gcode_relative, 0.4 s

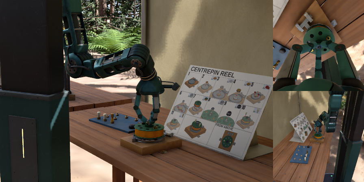R 106 -339 103, 0 0 -100, -99 17 0, 15, tips 0 -13 152, 14 8 152, -14 8 152. Base. Camera -1225 -934 477, 88 43 -18, 44 -90 1

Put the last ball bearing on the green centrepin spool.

G91 G1 X19.8 Y19.0 Z12.3 A-8.7 B-1.3 C3.9 S29.6
M100 (thumb) 0.0 -11.3 0.3
M100 (index) 8.9 5.9 0.2
M100 (middle) -8.4 5.6 0.5
